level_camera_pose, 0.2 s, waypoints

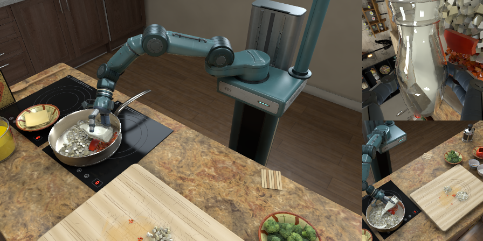R -304 728 770, -11 55 -83, 28 82 50, 53, tips 0 -35 122, 10 32 123, -10 33 123. Camera 816, 0 66 75, 100 0 0
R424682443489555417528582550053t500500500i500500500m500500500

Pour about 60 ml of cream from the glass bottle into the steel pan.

R424682443489554417528582550039t500526494i500477495m500476495
